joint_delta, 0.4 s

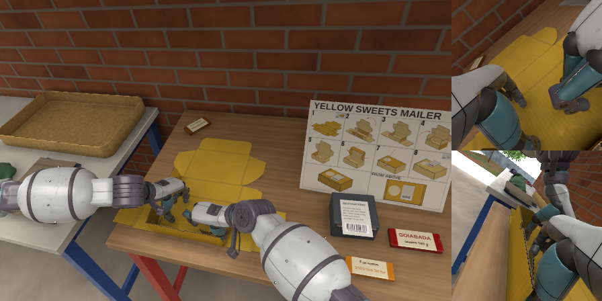R joints 72 48 -68 102 97 -38 -45, 661 -56 25, 10 30 -95, 23 92 31, 26, tips 24 26 133, 25 91 135, 9 54 93. L joints 92 40 -91 107 35 -63 68, 719 56 23, 0 0 -100, -98 20 0, 39, tips 21 -17 154, 21 -99 154, 9 -54 93. Torso joints 470. Base. Camera 239 -357 835, 66 28 -69, 28 -95 -12

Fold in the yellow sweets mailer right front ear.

R495500498511493502510501t501499500i500500500m500500500 L491497495493486507504502t502500500i501496501m500500500 T499 B500500500
